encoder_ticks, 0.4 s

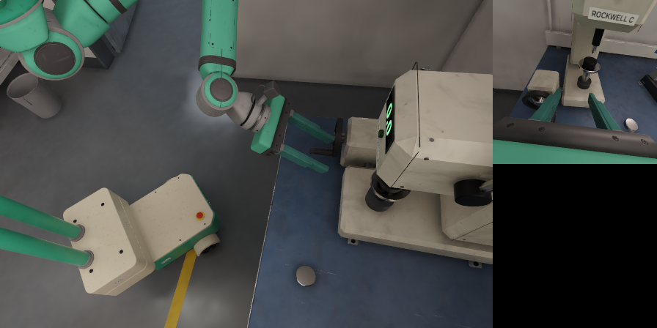R joints -3 103 107 132 -28 -69 78, 452 -493 179, 54 -63 -56, -75 -66 0, 68. Camera 203 -717 777, 13 45 -88, 84 -53 -15
2009,3218,3270,3553,1735,1265,2932,68

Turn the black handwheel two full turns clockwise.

1954,3159,3348,3613,1837,1210,2895,68
